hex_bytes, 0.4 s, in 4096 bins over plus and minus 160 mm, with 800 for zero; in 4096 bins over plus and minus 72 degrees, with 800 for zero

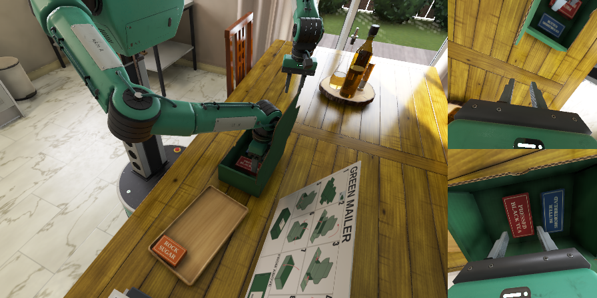R 130 638 576, 0 100 0, 49 0 87, 62. L 262 476 794, -1 100 -1, -97 0 22, 34. Base. Camera 688, 1 70 71, 100 -1 0

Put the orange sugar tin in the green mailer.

87163150D8017FD72B5E87FB7FF800800800800B10800800800
